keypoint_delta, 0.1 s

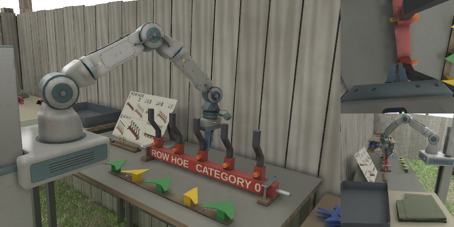R 173 416 1246, -3 100 -2, -65 -3 -76, 7. Base. Camera 552, 0 22 98, 100 -2 0

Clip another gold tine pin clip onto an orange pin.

R500496500503500503497500497 B500500500
